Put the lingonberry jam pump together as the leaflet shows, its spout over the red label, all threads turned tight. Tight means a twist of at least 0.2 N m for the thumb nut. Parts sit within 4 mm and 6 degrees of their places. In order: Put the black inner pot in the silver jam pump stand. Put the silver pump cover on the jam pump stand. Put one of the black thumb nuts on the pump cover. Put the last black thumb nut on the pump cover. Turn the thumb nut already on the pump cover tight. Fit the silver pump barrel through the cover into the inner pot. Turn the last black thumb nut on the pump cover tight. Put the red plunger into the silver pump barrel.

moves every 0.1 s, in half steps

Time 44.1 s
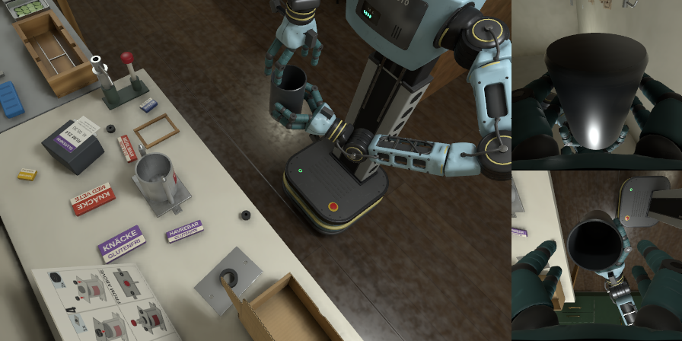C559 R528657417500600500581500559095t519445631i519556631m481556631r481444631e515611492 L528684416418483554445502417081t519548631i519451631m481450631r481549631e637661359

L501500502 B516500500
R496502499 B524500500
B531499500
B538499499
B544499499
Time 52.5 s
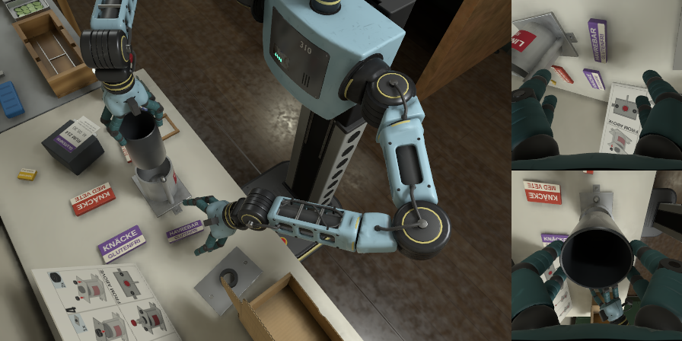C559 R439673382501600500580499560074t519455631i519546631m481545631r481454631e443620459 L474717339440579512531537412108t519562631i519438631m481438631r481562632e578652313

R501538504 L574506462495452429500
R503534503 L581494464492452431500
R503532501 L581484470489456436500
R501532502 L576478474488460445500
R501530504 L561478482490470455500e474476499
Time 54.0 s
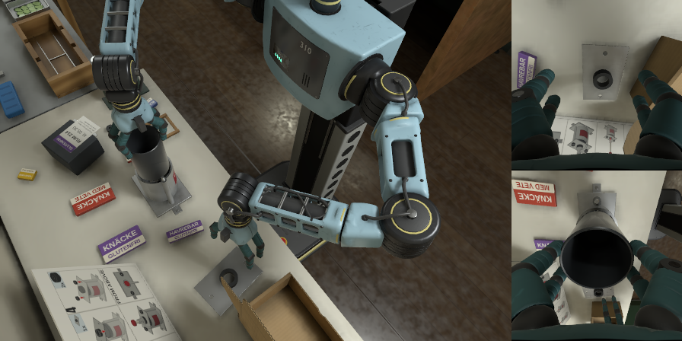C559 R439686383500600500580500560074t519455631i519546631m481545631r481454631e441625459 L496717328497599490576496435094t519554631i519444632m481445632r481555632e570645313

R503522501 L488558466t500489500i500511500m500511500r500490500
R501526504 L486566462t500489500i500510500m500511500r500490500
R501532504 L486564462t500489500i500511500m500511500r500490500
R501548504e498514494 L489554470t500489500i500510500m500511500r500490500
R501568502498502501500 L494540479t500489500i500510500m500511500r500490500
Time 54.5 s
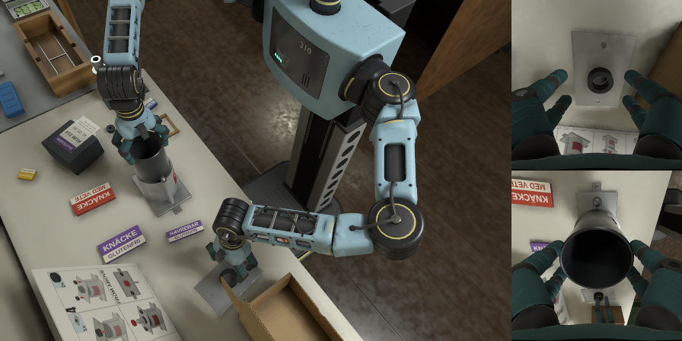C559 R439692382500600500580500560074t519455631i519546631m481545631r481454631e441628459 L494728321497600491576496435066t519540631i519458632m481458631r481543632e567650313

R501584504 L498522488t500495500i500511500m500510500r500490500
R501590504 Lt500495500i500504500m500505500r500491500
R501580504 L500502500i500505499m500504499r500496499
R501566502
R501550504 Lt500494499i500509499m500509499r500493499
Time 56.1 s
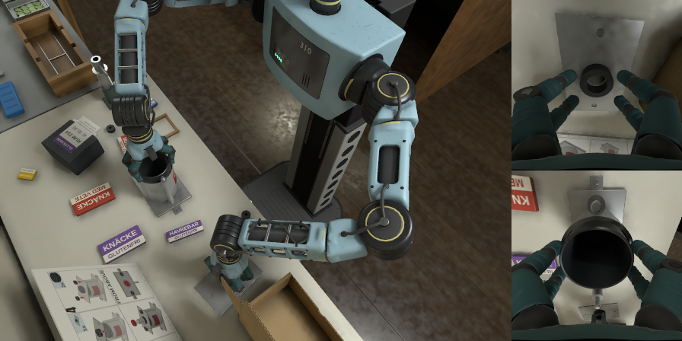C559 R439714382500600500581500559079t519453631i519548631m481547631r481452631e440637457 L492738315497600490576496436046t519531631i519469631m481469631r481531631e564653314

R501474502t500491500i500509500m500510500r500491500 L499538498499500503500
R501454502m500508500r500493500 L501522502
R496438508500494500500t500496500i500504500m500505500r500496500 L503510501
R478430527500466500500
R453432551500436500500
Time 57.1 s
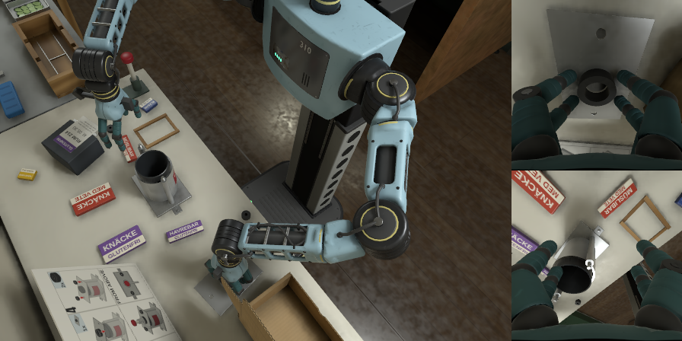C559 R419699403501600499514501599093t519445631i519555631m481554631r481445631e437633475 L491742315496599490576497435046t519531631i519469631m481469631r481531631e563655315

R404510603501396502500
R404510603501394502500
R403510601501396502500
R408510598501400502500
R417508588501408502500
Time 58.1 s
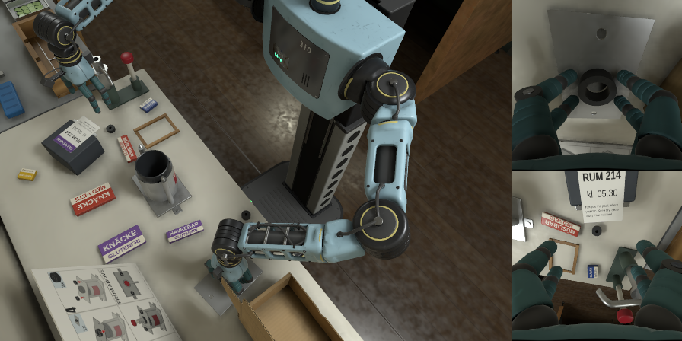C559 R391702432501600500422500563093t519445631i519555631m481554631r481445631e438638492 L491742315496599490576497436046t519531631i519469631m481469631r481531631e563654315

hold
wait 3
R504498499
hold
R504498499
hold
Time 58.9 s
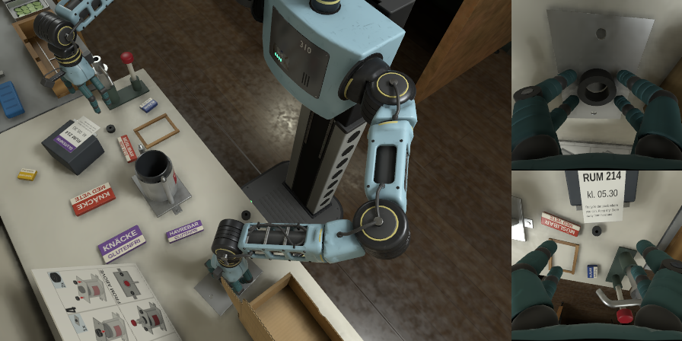C559 R391702431500600501422500563093t519445631i519555631m481554631r481445631e438638492 L491742315496599490576497435046t519531631i519469631m481469631r481531631e563654315

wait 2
Rt500512500i500488500m500489500r500512500 Lt500495500i500504500m500505500r500495500
Rm500488500 Li500505500
Rt500512500i500488500m500489500r500511500 Lt500495500
Rt500512500i500489500m500489500r500511500 Lt500495500i500505500m500505500r500495500
Rt500512500i500488500m500489500r500511500 Lt500495500i500505500m500505500r500495500
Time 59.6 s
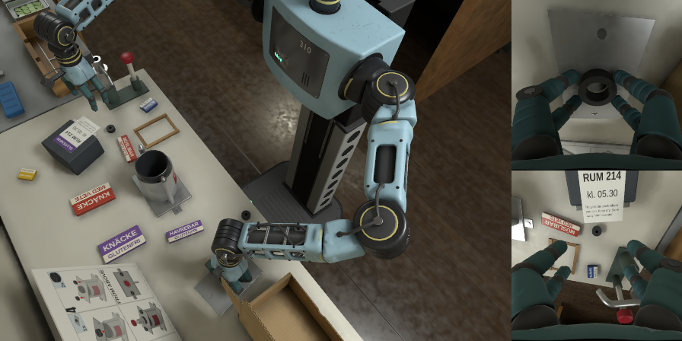C559 R391702431500600500422500563067t519459631i519542631m481543631r481457631e438638492 L491742315496599490576497435038t519526631i519472631m481473631r481527631e563655315

Rt500512500i500488500m500488500r500511500 Lt500495500i500505500r500495500
Rt500512500i500488500m500488500r500512500 Lt500500501i500505500m500504500r500501500
Rt500512500i500488500m500488500r500512500 Lt500501500i500505500m500499500r500501500
Rt500511500i500488500m500488500r500512500 Li500505500
Rt500506500i500495500m500493500r500508500 Li500505500m500499500
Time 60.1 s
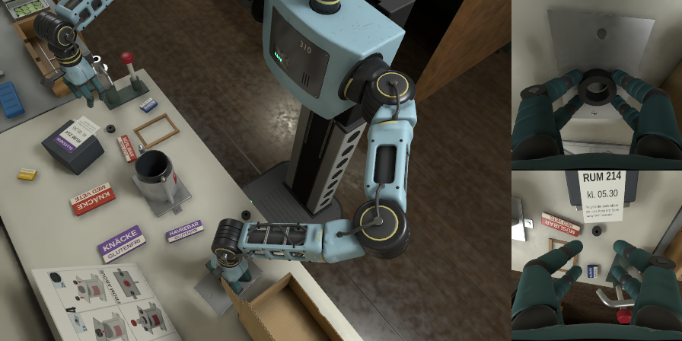C559 R391702431500600501422500563032t519478631i519526631m481526632r481474632e438638492 L491742315496599490576497435032t519524631i519476631m481475631r481527631e563654315

Rt500503500i500494500m500494500r500506500 Lt500496499i500503499m500504499r500496499
Rt500502499i500497499m500497499r500503499 Lt500492498i500508498m500510498r500490497
Rt500506498i500491497m500492497r500508497 Lt500489497i500513496m500515496r500484496
Rt499500500i500498500m500498500r500502500 Lt500490497i500514495m500515495r500484495
Lm500514496r500485496
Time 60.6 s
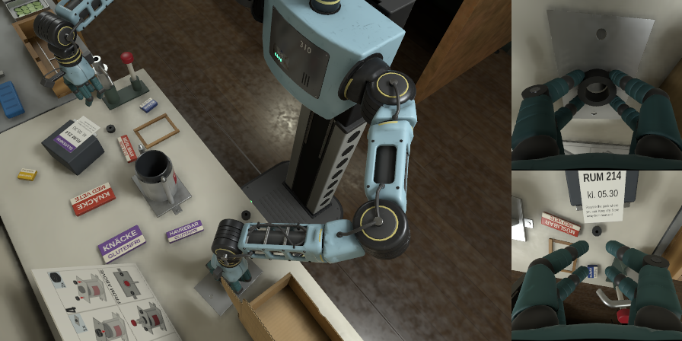C559 R391702431500600501422500563017t519484630i519517630m481518630r481482630e438638492 L491742315496599490576497435027t519522631i519478631m481477631r481524631e563655315

Rt500497501m500501501 Li500514496r500486496
hold
hold
R505508502
R507526506
R510546509
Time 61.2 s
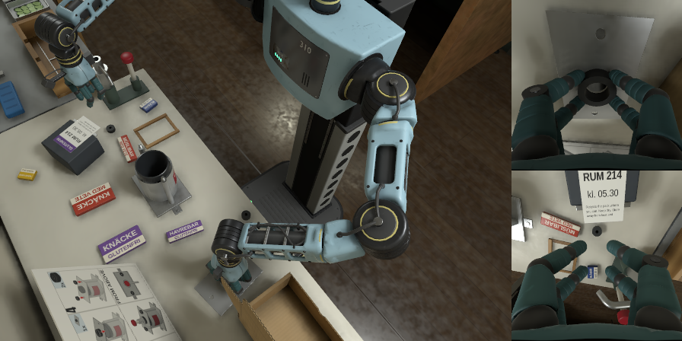C559 R391704432500600501422500563022t519481631i519519631m481519631r481481631e438639492 L491742315496599490576497435026t519521630i519479630m481478631r481524631e563655315

R510560511
R510570511
R508574510498500501500e499522498
R507576508e497522492
R507576506
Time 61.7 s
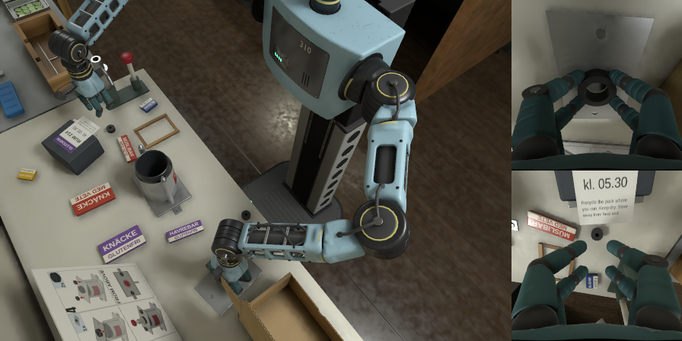C559 R393718433500600500422500563022t519481631i519519631m481519631r481481631e438643493 L491742315496599490576497435026t519521630i519479630m481478631r481524631e563655315

R505570502
R503562503
R503552501
R503544501
R503534501
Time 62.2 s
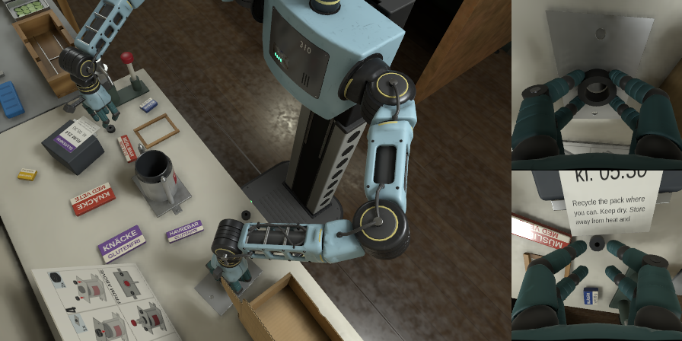C559 R393731434500600500422500563022t519481631i519519631m481519631r481481631e438648490 L491742315496599490576497435026t519521630i519479630m481478631r481524631e563655315

hold
R503508501
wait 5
L502500499
hold
hold
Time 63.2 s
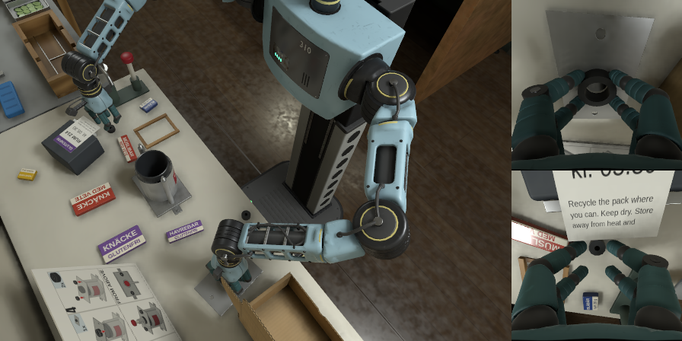C559 R393733434500600500422500563022t519481631i519519631m481519631r481481631e438649490 L491742315496599490576497435026t519521630i519479630m481478631r481524631e563655315

R503512501 L503484501
R503528501 L502466506
R503540501 L499444522t499492498m501514495r501486496
R503544503 L495428540500498500500
R503538503 L491414563500490500500
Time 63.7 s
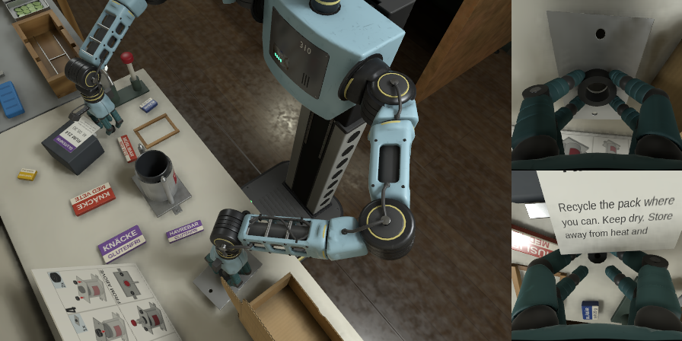C559 R393740434500600500422500563022t519481631i519519631m481519631r481481631e437651488 L491733319496599490577497436027t519522631i519479631m481478630r481524631e564652314

R503532503 L488408579500482500500
R501520502 L486408584502470499500
L488414583502462499500e463468505
L486416579502456499500
L486420578502454499500
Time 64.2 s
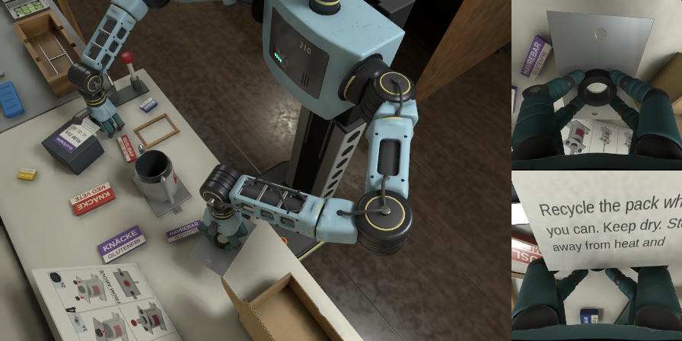C559 R393743434500600500422500563022t519481631i519519631m481519631r481481631e437654487 L488716335498599490589497455027t519522631i519479631m481478630r481524631e560646314

L482424579502454499500
L474428580502454499500
L466434581502454499500
R503498501 L454440579502452499500
L443448578500452500500
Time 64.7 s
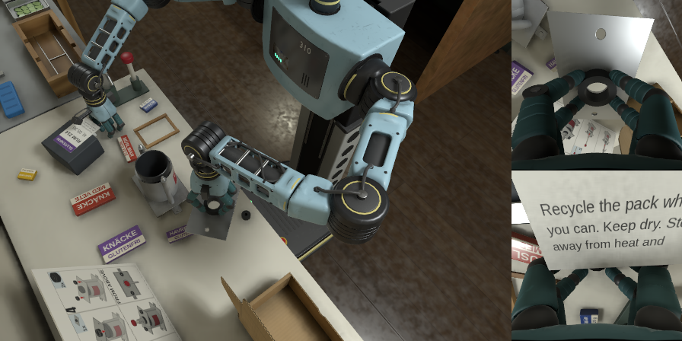C559 R393743434500600500422500563022t519481631i519519631m481519631r481481631e437654487 L481702351502600491599497487027t519522631i519479631m481478630r481524631e548641318

L436458575500452500500
L429468573500454500500e411486554
L423476569501454502500e410488563
L417482564501454502500e416494567
L414486563501454502500e420496574
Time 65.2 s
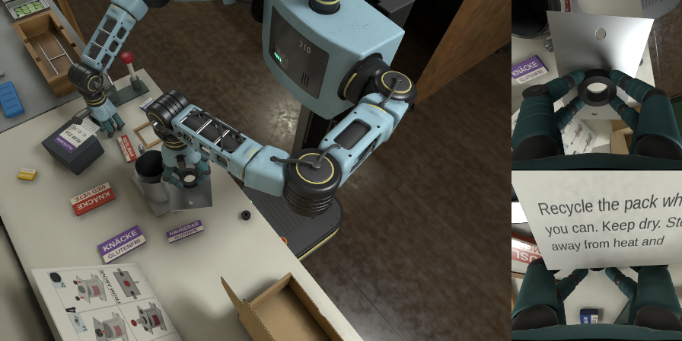C559 R393743434500600500422500563022t519481631i519519631m481519631r481481631e438653487 L465696365506600492598496520027t519522631i519479631m481478630r481524631e530639329

L413490559501454502500
L413492559501454504500
L413496559501454504500
L414502557501454504500
L421512552499456503500
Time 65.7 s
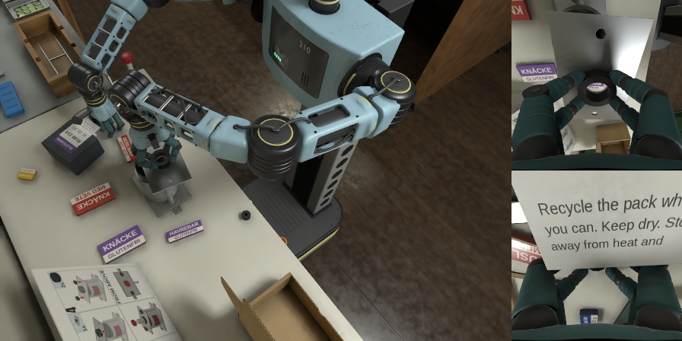C559 R393743434500600500422500563022t519481631i519519631m481519631r481481631e438653487 L447696378508600495586496551027t519522631i519479631m481478630r481524631e514640348

L434522546499462503500
L456530531499472503500
L478532515499482504500
L492524503
L501512497
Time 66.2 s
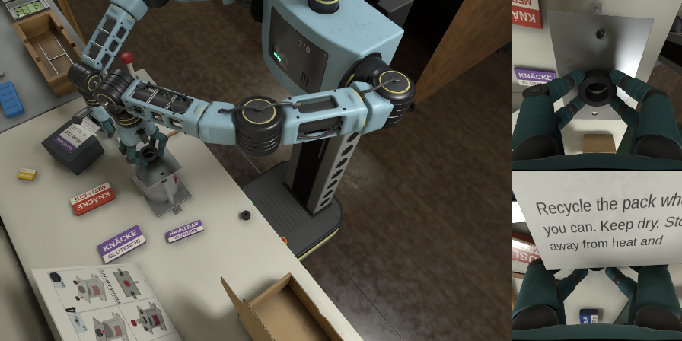C559 R393743434500600500422500563022t519481631i519519631m481519631r481481631e437653487 L439701383508600496576497565027t519522631i519479631m481478630r481524631e508644362

hold
hold
hold
hold
hold
L506498498
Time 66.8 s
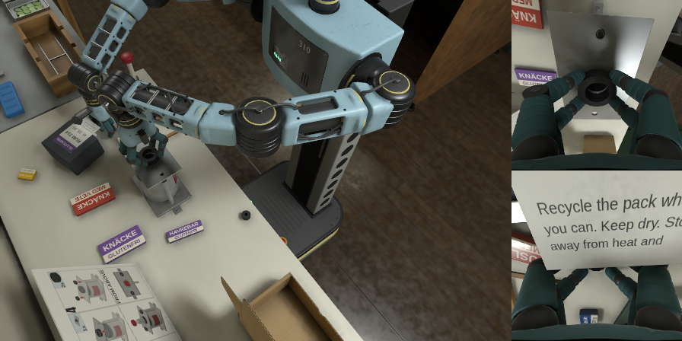C559 R393743434500600500422500563022t519481631i519519631m481519631r481481631e438653487 L439702383507600496576497565027t519522631i519479631m481478630r481524631e508644362

L508498497
hold
hold
hold
hold
L504500501499500498500
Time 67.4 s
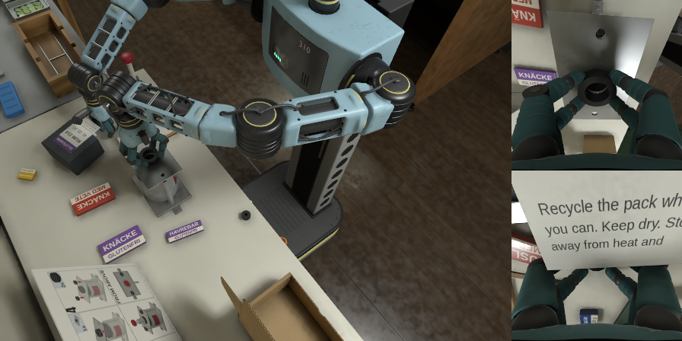C559 R393743434500600500422500563022t519481631i519519631m481519631r481481631e437653487 L439702383507600496576497565027t519522631i519479631m481478630r481524631e509644361

L504502501499502498500
L504506501i501514495m501514495r501487496
L506508498
L506508498
L506508498
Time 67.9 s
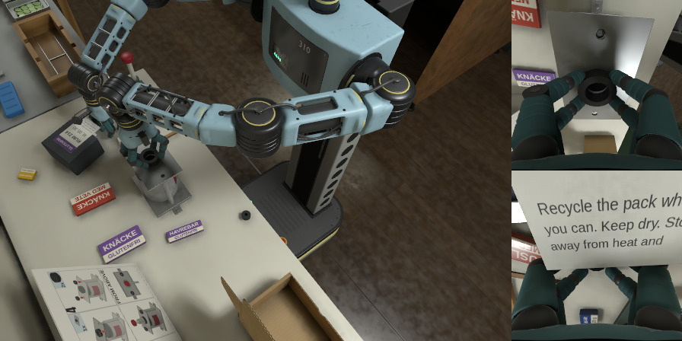C559 R393743434500600500422500563022t519481631i519519631m481519631r481481631e437653487 L439703383508600496577496564026t519522631i519479631m481478630r481524631e508645362

L504508501
L504508501
L504508501
L504508501
L504510501
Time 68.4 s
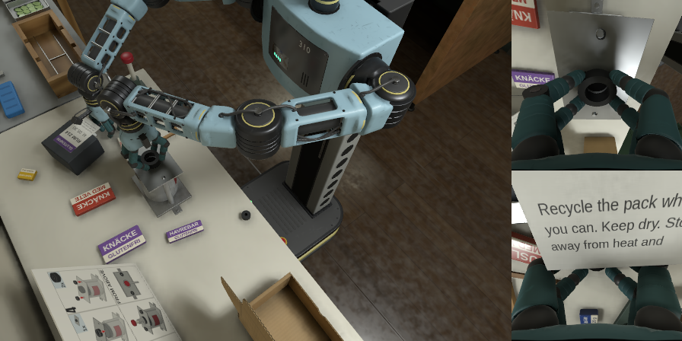C559 R393743434500600500422500563022t519481631i519519631m481519631r481481631e437653487 L439706383508600496577496564026t519522631i519479631m481478630r481524631e508646362

L504510501
L504508501
hold
L506502498
hold
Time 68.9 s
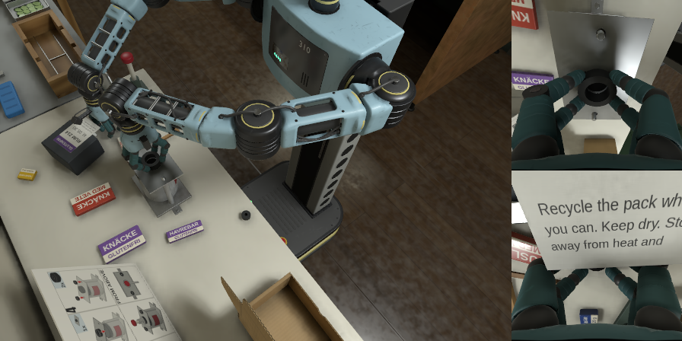C559 R393743434500600500422500563022t519481631i519519631m481519631r481481631e437653487 L439707383508600496577497564026t519522631i519479630m481478630r481524631e508647363

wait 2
L504500501
hold
Rt500505500i500495500m500495500r500506500 Lt500496499i500507498m500507498r500493498
Lt501500500i500499500m500501500r500499500
Rt500505500i500495500 Lt500502500i500498500m500498500r500502500
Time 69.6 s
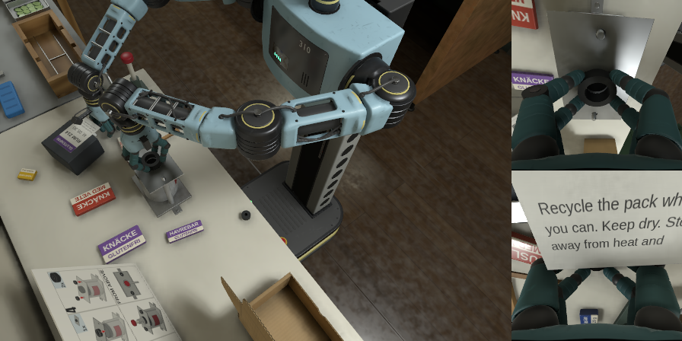C559 R393743434500600500422500563015t519485631i519516631m481516631r481485631e437653487 L439707383508600496577497564028t519522631i519478631m481477630r481525631e508647362

Rt500505500i500495500m500495500r500506500 Lt500504500i500496500m500496500r500504500
Rt500505500i500495500m500495500r500506500 Lt499509500i500491500m500492500r500508500
Rt500505500i500495500m500495500r500506500 Lt499509500i500490500m500491500r500509500
Rt500505500i500495500m500495500r500506500 Lt500506500i500490500r500504500
Rt500505500i500495500m500495500r500506500 Lt500502500i500492500m500497500
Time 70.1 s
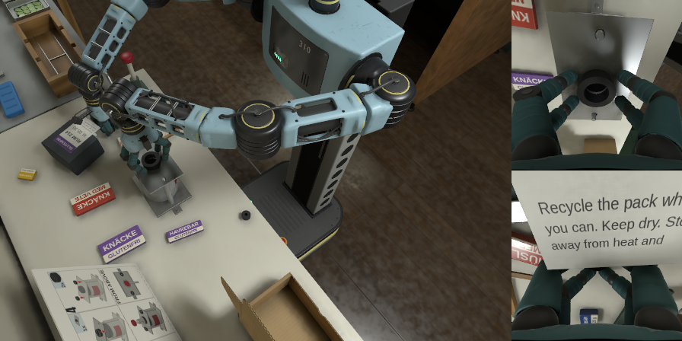C559 R393743434500600500422500563002t519492631i519510631m481509631r481492632e437653487 L439708383508600496577497564047t519532631i519468630m481468631r481532631e508647362

Rt500505500i500495500m500495500 Li500494500
Rt500501499i500498499m500499499r500502499 Li500496501
Rt500503498i500494497m500494497r500507497
Li500499501
Rt500504498i500493497m500493497r500507497 Li500500501
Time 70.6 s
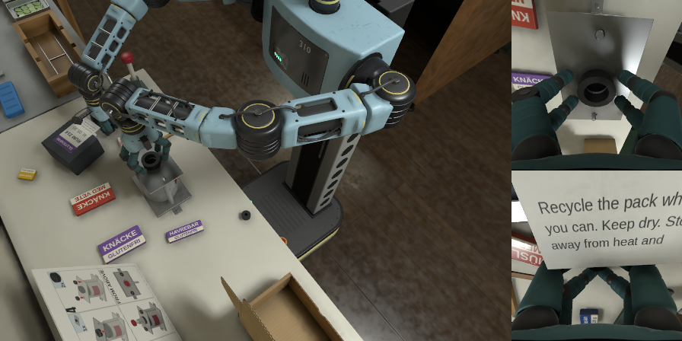C559 R393743434500600500422500563000t519493631i519508631m481508631r481494631e437653487 L439707383508600496577497564051t519532631i519465631m481468631r481532631e508647362

Rt500504499i500494498m500494498
L504496499i500501500
L504490499i500502500
L504478501
L506468500i500502500
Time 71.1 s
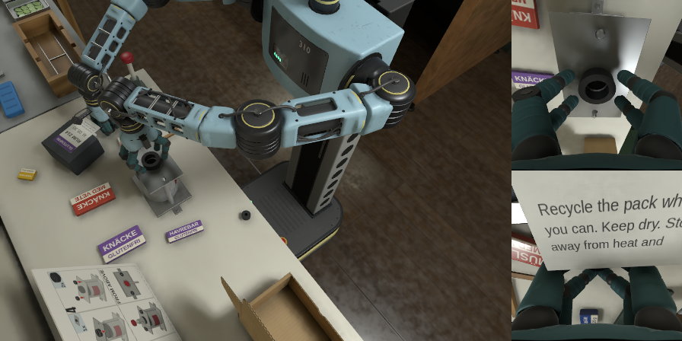C559 R393743434500600500422500563000t519494631i519508631m481508631r481494631e437653487 L439706383508600496577497564049t519532631i519466631m481468631r481532631e508646362

Re501502497 L521458494500496500500i500502500e507472478
L547450483501492502500
L579456471501486502500
L605474462503484503500
L624494455503482501500
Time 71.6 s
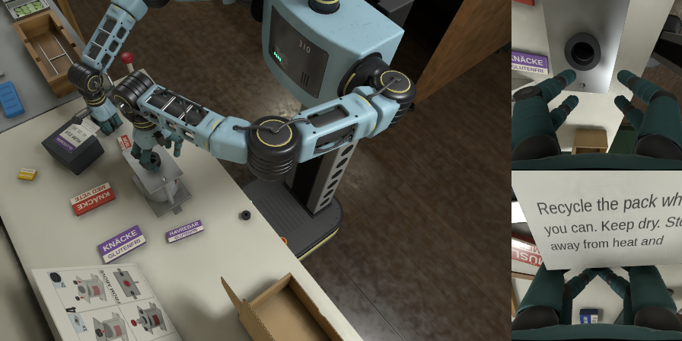C559 R393743434500600500422500563000t519494631i519508631m481508631r481494631e438653487 L451698378506600496572498569048t519532631i519468631m481468631r481532631e514641348

L630510455503480501500
L633518456503480501500e593500398
L633522456503480501500
L633526456503480501500
L632528454503480501500
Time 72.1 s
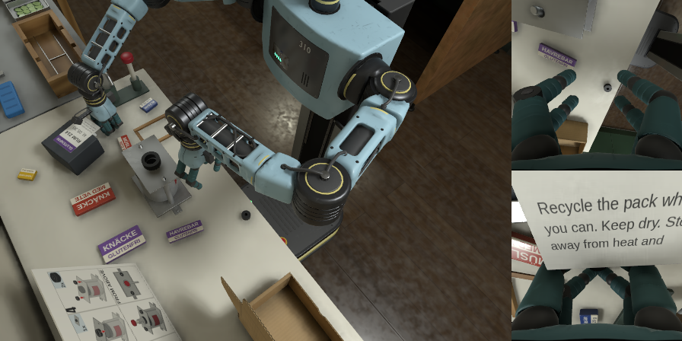C559 R393743434500600500422500563000t519494631i519508631m481508631r481494631e438654487 L477702369504600498562499579048t519532631i519468631m481468631r481532631e534641326

L627538456503480501500
L621554458501480502500
L607576465501480502500
L590596471501480502500
L567606480501482502500e558538485
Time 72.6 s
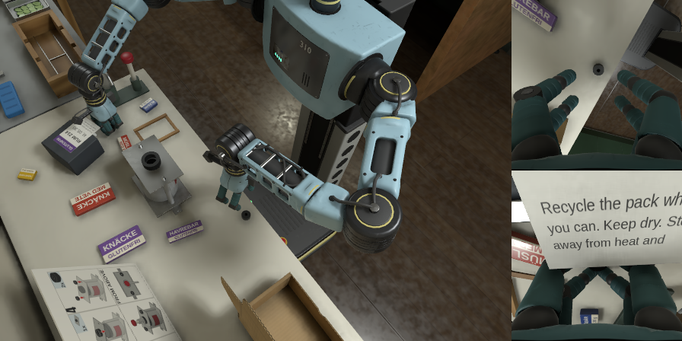C559 R393743434500600500422500563000t519494631i519508631m481508631r481494631e438654487 L498716361501600500550500586047t519532631i519468631m481468631r481532631e556647315

L546608485501484502500
L527596492501486502500
L516576496501490502500
L508550499501492502500
hold
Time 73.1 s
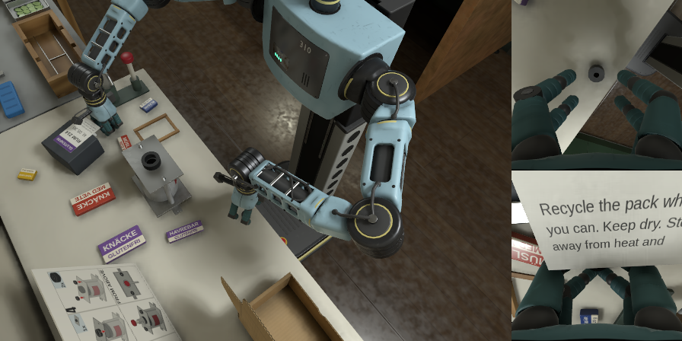C559 R393743434500600500422500563000t519494631i519508631m481508631r481494631e438654487 L503733360501600500543500590047t519532631i519468631m481468631r481532631e560654315

hold
L503502501
hold
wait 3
L499498503
hold
